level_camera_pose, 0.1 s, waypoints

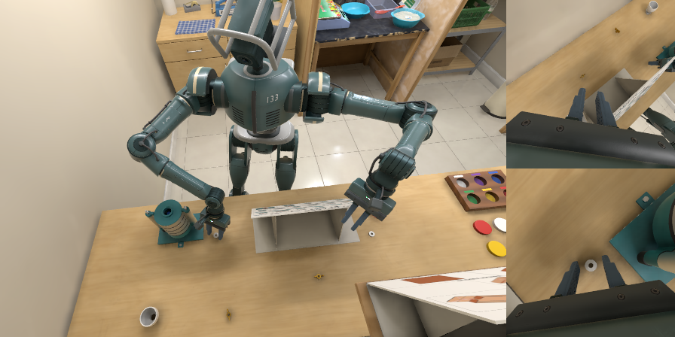R -211 961 330, -15 94 -32, -91 0 41, 42. L 240 664 254, -35 87 -34, -70 0 71, 20. Base. Camera 983, -5 83 56, 100 6 0
R447740332485594468409500541042 L560666314465587466430500571020 B500500500

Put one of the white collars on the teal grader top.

R447741333
